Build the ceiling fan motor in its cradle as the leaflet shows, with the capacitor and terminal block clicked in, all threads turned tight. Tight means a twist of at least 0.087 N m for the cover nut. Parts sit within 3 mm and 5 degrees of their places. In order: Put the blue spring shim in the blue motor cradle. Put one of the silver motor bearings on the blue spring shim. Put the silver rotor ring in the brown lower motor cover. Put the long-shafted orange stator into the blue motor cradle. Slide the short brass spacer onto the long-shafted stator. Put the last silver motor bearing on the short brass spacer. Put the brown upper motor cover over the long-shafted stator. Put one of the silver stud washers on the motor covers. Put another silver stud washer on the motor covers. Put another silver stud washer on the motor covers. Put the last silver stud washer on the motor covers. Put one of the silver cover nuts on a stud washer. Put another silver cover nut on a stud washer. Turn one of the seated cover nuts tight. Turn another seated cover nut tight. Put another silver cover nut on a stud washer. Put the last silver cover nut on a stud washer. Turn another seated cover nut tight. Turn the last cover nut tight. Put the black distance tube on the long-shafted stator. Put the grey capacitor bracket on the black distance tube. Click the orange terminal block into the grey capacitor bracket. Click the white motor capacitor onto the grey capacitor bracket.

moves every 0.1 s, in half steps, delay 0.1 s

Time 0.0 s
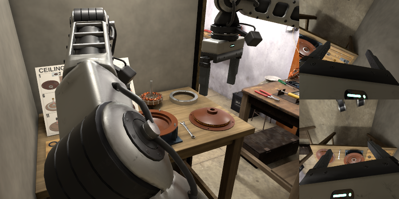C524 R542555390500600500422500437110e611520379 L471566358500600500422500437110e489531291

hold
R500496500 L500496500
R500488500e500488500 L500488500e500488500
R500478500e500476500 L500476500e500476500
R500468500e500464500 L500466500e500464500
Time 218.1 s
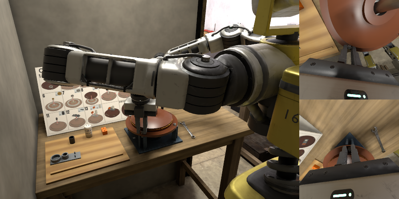C524 R507614475500600500600500497013e574535464 L489614427500600500600500497013e450533372

R504500501500566500500e499486497 L498500499500566500500
R504502499500610500500 L496500501500610500500
R504500499500620500497 L496500501500618500496e500492500
R503500497500620500500 L495500503500620500504
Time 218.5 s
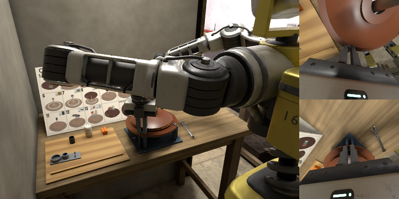C524 R508614475500600500593500462009e574533464 L489614427500600500593500462010e450533372

R503500497500610500500 L495500503500612500500
R501500498500570500500 L497500503500570500500
R500500500500526500500 L497500501500526500500
hold
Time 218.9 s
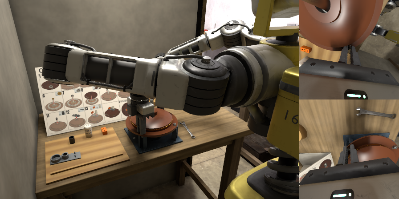C524 R508614474500600500553500415009e574531464 L488614427501600500553500415010e450532372

hold
hold
hold
R497500503500452500504 L497500501499516502500
R497500503500404500500 L497500501499530502500
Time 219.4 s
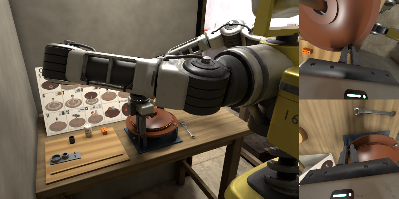C524 R508614474501600500555500416009e574532464 L488614427501600500550500413010e450532372

R495500503500382500500 L497500501500522500500
R496502501500380500500
R496502501500382500500
R496500501500398500494
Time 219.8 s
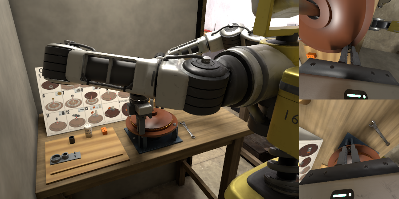C524 R507614474500600500597500476013e574534464 L488614427501600500538499408010e450533372

R497500501500478500500
R502500501500566500500
R504500499502610501500
R503500499500618500497
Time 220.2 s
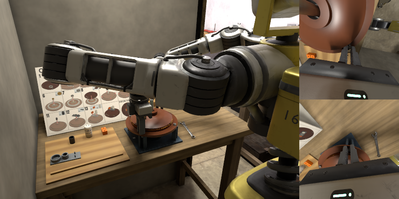C524 R507614475501600500600499494009e574535464 L488614427501600500538499408010e450533372

R503500497499620502500
R501500498499612502500
R501500498500570500500
R500500500500528500504
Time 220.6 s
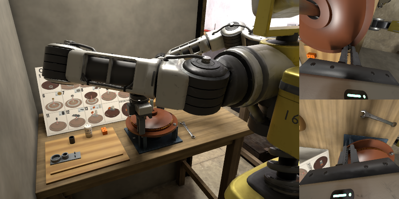C524 R508614474500600500561500421010e574532464 L488614427500600500538499408010e450533372

R499500502
hold
hold
hold
R499500502500516500500e495494496 L500500500500484500510
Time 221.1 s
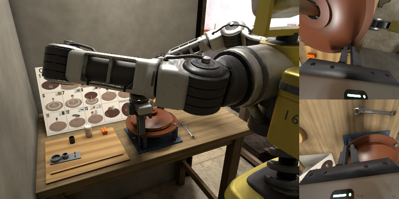C524 R508614474500600500551500414010e574532464 L488614427501600500538499408010e450533372

R500500500500530500500 L500500500500462500503e500492500
R498500499500524500500 L501498504502428501500
L504500499499408502494
L503500497500434500500
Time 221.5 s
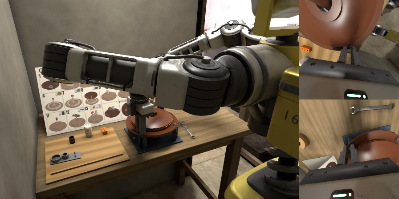C524 R508614474500600500539499408010e574531463 L488614427500600500563500422013e450532372

R499500502 L500500500500474500500
hold
L500500500500500500497
hold
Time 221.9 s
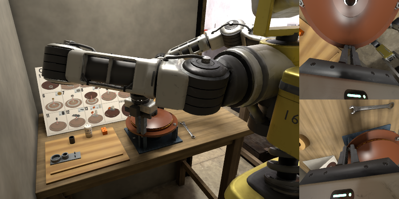C524 R508614474500600500538499408010e574531463 L489614427500600500583500444009e450532372

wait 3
L500502500
hold
hold
R499500502502484501510 L497502501500548500500
R499500504502464501503 L497502503500586500500
R497500503500434500500 L497502501500566500500
R497500503500418500497 L499502502
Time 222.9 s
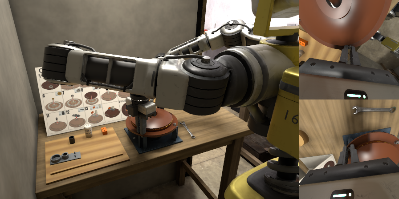C524 R508614474500600500549500413010e574531464 L488614427500600500562500422009e450533372

R499500504500442500500 L500502500500506500504
R499500502500478500497
R499500502
hold
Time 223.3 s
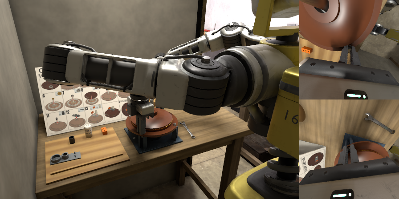C524 R508614474500600499579499439009e574533464 L488614427500600500553500415010e450533372

hold
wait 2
R502500501502548501500 L499502502500518500500e503494505
R502500501502586501500 L499502502500534500500
R500500500500566500500 L499502502500526500500
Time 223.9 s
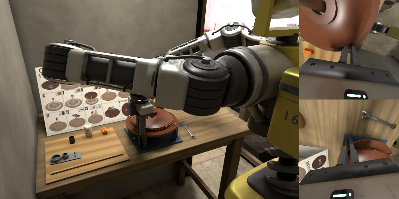C524 R508614474500600500564500423010e574532464 L488614427500600500546500411010e450532372

R500500500500526500504 L500502500500510500500
L500502500
hold
R497500501500502500500
hold
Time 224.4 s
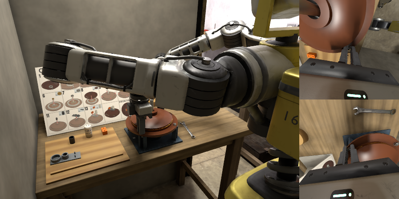C524 R508614474500600500548500412010e574531464 L488614427500600500539500408010e450532372

hold
R497500501500490500500 L500502500500484500500
R497500501500480500510 L500502500500472500510
R497500501502484501504 L500502500500478500503
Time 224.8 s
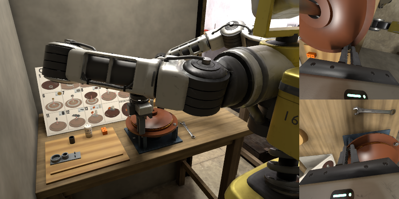C524 R508614474501600500550499414010e574532464 L488614427500600500542500409010e450532372

L500502500500490500500
hold
hold
hold
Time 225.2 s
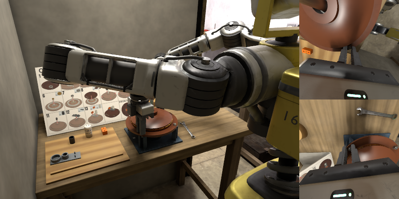C524 R508614474500600501556500417014e574532464 L488615427500600500551500414013e450532372

hold
R500472500 L498474499
R505444506 L491452501500500500503
R526438529 L461458504
R547448557 L426480508500500500503
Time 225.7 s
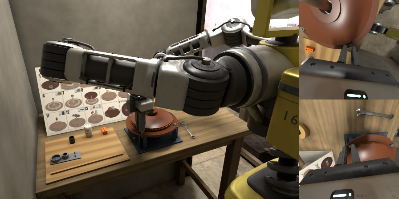C524 R508609475500600501556500417014e575528464 L487609428500600500551500414016e450530371

R560456576 L403498514e494498471
R565460579 L397508514500500500503
R569462580 L396516511
R568462582 L396520511500500500503
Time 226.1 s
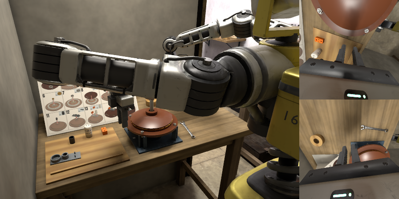C524 R520598489500600500556500417014e587522470 L469608430500600500551500414022e448530364

R568462582 L397520514
R565464579 L400522512499500502503
R553470565 L400524512
R538480546 L398526512500500500503
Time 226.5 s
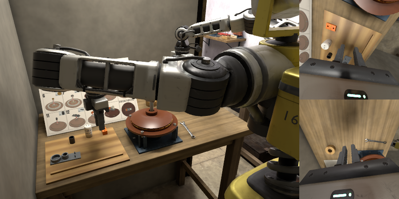C524 R535590506500600500556500417014e598520474 L447612432501600500552500414028e448534364

R519490525 L400528512
L406530512
R500500500 L426528510
L448522507
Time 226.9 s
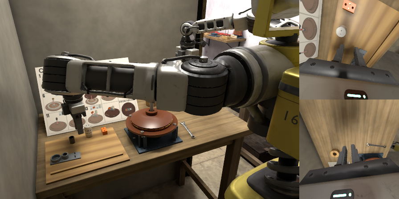C524 R540587513500600500556500417014e600520475 L425618435501600500552499414031e450539372

L474510504
L491502501501500503503
hold
hold
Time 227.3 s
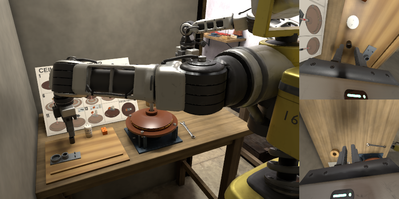C524 R540587513500600500556500417014e600520475 L418621436501600500551500414034e451543376

hold
L498514499
L497526501
L497530501
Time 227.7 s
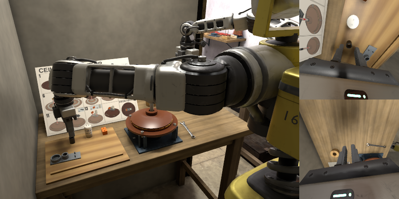C524 R540587513500600500556500417014e600520475 L418622436500600500552500414034e451543376

L499524502
L500516500
hold
L500500500
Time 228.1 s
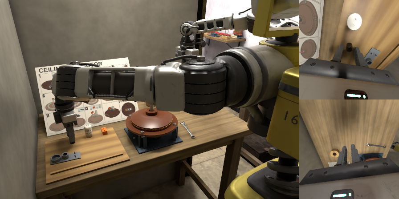C524 R540587513500600500556500417014e600520475 L418627436500600500552500414034e452546378

L500498500500500500479
hold
L500500500
hold
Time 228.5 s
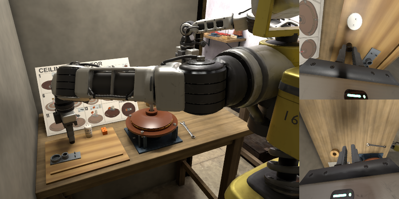C524 R540587513500600500556500417014e600520475 L418627436500600500552500414020e452546378

hold
L501500498500500500490
hold
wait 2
L504474501
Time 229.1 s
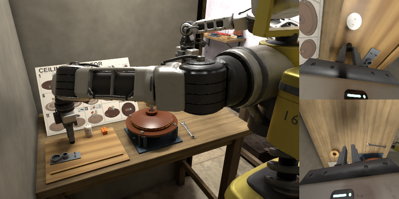C524 R540587513500600500556500417014e600520475 L418627436500600500552500414020e452546378

L511446504e492464487
Re500500500 L537428508e490448478
L563424512
L581432515
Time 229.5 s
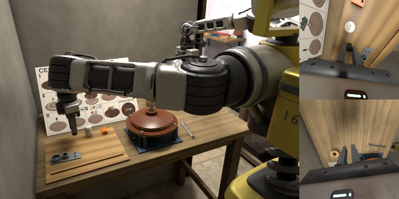C524 R540588513500600500556500417014e600520475 L426613437500600501552501414020e450536373

L591440516
L597448518
L599452519
L601456519
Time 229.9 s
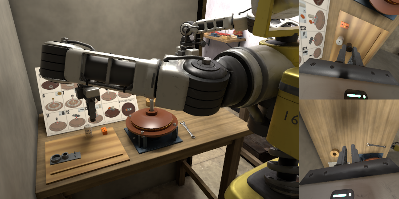C524 R540587513500600500556500417014e600520475 L443603441500600500552501414020e450531371

L603458520
L603460520e512470527
L601460517
L601460517
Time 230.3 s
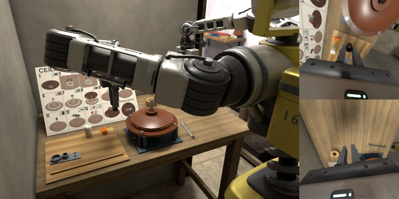C524 R540587513500600500556500417014e600520475 L465594445500600500552500414020e452525374

L603460520
L602462522
L599468519
L583478516e529476541
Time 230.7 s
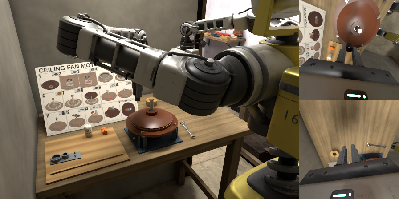C524 R540587513500600500556500417014e600520475 L487585449500600500552500414020e456520383

L560486510
R500500500 L532492506
hold
hold
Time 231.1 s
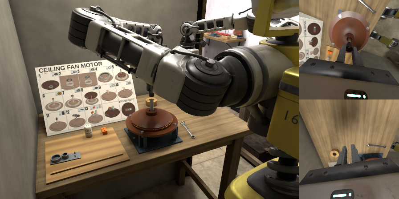C524 R540587513500600500556500417014e600520475 L498583451500600500552500414020e461516390

hold
hold
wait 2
L500514500
L500528500
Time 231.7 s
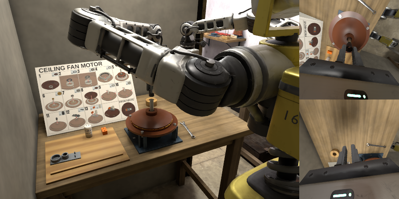C524 R540587513500600500556500417014e600520475 L498583451500600500552500414020e461516390

L500532500
L500530500
L500538500
L500548500
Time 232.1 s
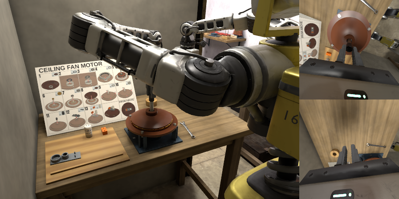C524 R540587513500600500556500417014e600520475 L498589451500600500552500414020e461519391

L500544500
L500530500
L500514500
hold
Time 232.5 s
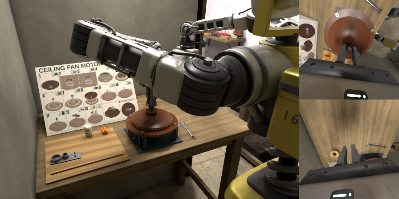C524 R540587513500600500556500417014e600520475 L498597451500600500552500414020e460523392

hold
L500500500498500499500
hold
hold
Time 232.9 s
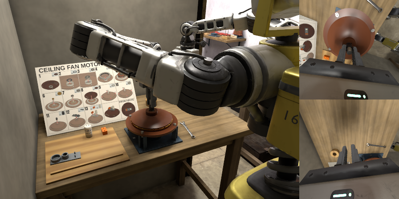C524 R540587513500600500556500417014e600520475 L498598451500600500552500414020e460524392

hold
L500502500
L500504500
L500508500
L500510500
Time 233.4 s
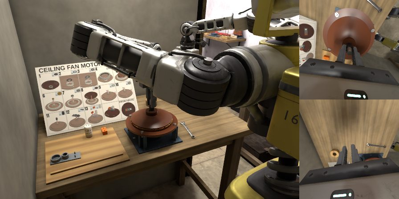C524 R540587513500600500556500417014e600520475 L498598451500600499552499414020e460524392

L500512500
L500512500
L500512500
L500512500
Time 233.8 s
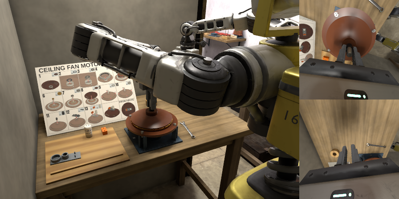C524 R540587513500600500556500417014e600520475 L498601451500600499552499414020e461525393

L500512500
L500510500
L500508500
hold
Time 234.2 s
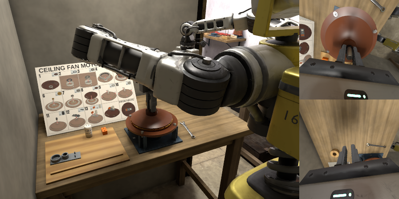C524 R540587513500600500556500417014e600520475 L498603451500600499552499414020e461526393

L500500500
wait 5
L500500500500500500510
L500500500500500500508
hold
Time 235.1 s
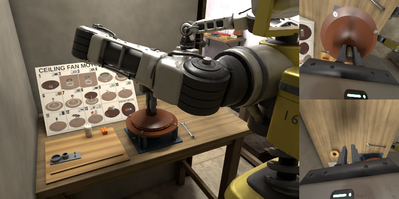C524 R540587513500600500556500417014e600520475 L498603451500600499552499414028e461526393

hold
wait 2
L500474500
L497446497
L484434491500502500500
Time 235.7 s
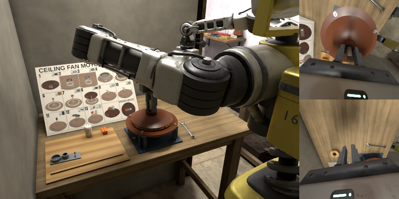C524 R540588513500600500556500417014e600520475 L498601451500600499552499414028e460525393

L464444480500504500504
L438480470500504500500
L416516459500504500504
L408538454500506500500
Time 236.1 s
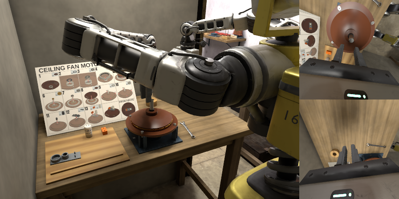C524 R540587513500600500556500417014e600520475 L490591447500600500550500413032e457522385

L408542454500506500503e472520435
L409542455499506502500
L409540457499506502503
L409542455500506500500
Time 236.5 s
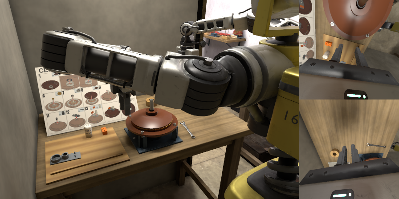C524 R540587513500600500556500417014e600520475 L471599437500600500546500411038e450526370

L408542454500506500500
L409540455500506500500
L409542455500506500506
L409542455501506503500e497516463
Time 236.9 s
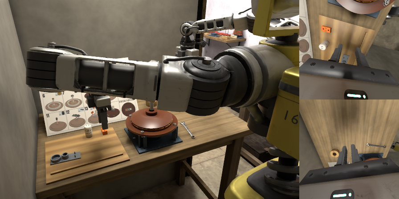C524 R540587513500600500556500417014e600520475 L451608427500600500542500409041e447532359

L409540455501506503500e498512472
L409540455500506500500
L413540458500506500504
L429532465
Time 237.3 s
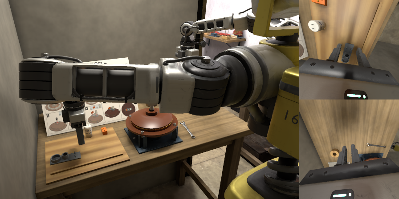C524 R540588513500600500556500417014e600520475 L431617418500600500538500407047e447536352

L451522476499504502500
L474510488
hold
hold
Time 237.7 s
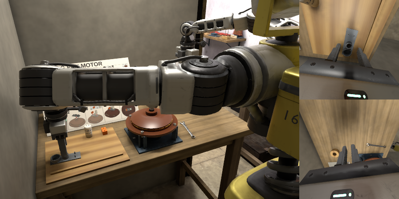C524 R540587513500600500556500417014e600520475 L420622412500600500535500406051e447538351

hold
hold
L500522500
L499542502
L499546502501500498500
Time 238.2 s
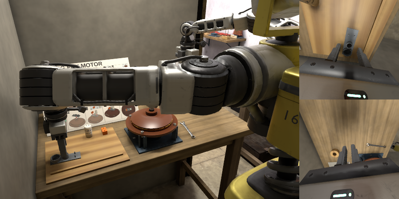C524 R540587513500600500556500417014e600520475 L420624412499600500535500406051e447539352

L500534500
L500518500
L500506500
hold
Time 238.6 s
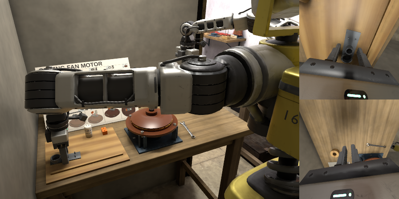C524 R540587513500600500556500417014e600520475 L420631412500600500535500406051e447542355

L500500500500500500479
hold
hold
hold
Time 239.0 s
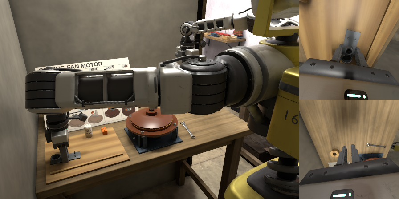C524 R540587513500600500556500417014e600520475 L420631412500600500535500406037e447542355

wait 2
L504474501500494500490
L511450506500486500500
L533442517500462500500e498472487
L553448525500438500500e501472496
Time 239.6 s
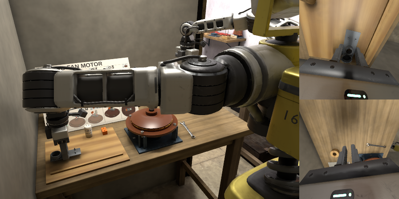C524 R540587513500600500556500417014e600520475 L421626413500600501540500408037e447540353

L565454533500424500500e501474504
L567460534498420499500
L569462534499420497500
L567462534501420498500
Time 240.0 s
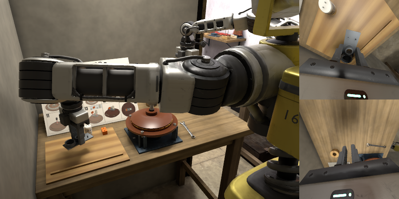C524 R540588513500600500556500417014e600520475 L434616419500600500580500440037e447534353

L567462534500418500500
L567460534500418500500
L569462534500418500500e505476531
L569462534500418500500e506474533
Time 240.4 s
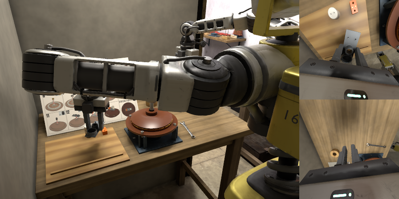C524 R540587513500600500556500417014e600520475 L448608426500600500600500495037e447531357

L567462534501418498500e508476536
L567462534501420498500
L567462534500420500500
L569464534500418500500
